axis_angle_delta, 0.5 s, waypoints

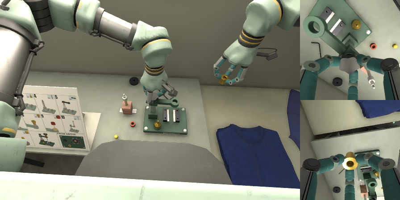R 486 -268 254, 0 0 -100, -77 64 0, 24, tips 0 -20 146, 18 10 146, -17 9 146. L 426 5 187, 0 0 -100, -96 29 0, 28, tips 0 20 145, 16 -17 145, -22 -4 145. Base. Head 3 56. Camera 98 2 654, 55 3 -83, 5 -100 0

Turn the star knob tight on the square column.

right position: 0.0 0.0 0.0; gripper: 0.9; thumb: 0.0 1.2 -0.5; index: -1.3 -0.9 -0.6; middle: 1.5 -0.9 -0.7
left position: 0.0 -0.1 0.2; rotation: 0.00 0.00 -1.00 13.3; gripper: 1.2; thumb: -0.1 -2.8 -1.6; index: -2.5 3.8 -2.9; middle: 4.4 -0.3 -2.6
base: 0.0 0.0 0.0
